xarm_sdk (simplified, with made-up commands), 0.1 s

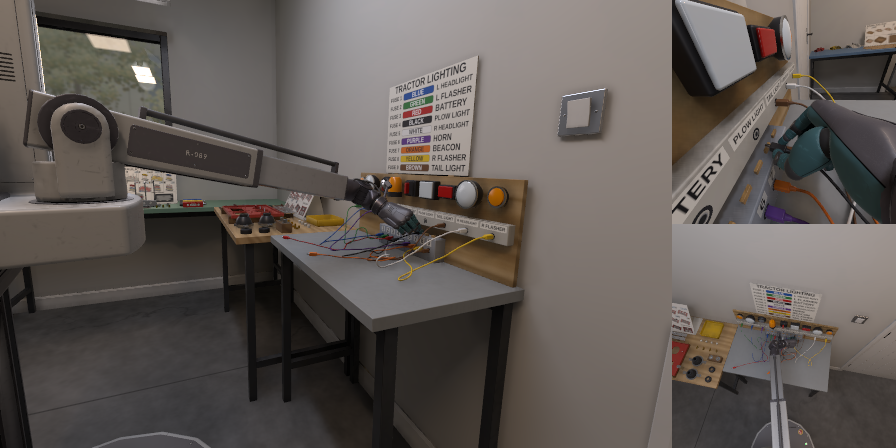R 918 -68 873, 69 -23 -69, -24 -97 9, 0, tips 16 39 120, 16 61 122, 6 32 77, -8 29 69, -16 30 60. Base. Camera 88 -805 1074, 56 81 -17, 83 -56 2
arm.set_servo_cartesian([917.9, -67.6, 873.2, 172.9, -46.1, -9.0])
arm.set_gripper_position(0)
arm.move_thumb(16.4, 38.5, 120.5)
arm.move_index(16.1, 60.6, 121.9)
arm.move_middle(6.5, 32.1, 76.7)
arm.move_ring(-8.3, 28.8, 69.3)
arm.move_little(-16.1, 29.8, 59.6)
base.move(0.0, 0.0, 0.0)

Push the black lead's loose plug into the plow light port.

arm.set_servo_cartesian([903.7, -62.5, 886.0, 175.7, -45.7, -9.0])
arm.move_thumb(17.4, 51.5, 116.5)
arm.move_index(18.1, 45.6, 117.9)
arm.move_middle(7.5, 31.1, 72.7)
arm.move_ring(-8.3, 28.0, 66.2)
arm.move_little(-16.2, 30.6, 59.2)
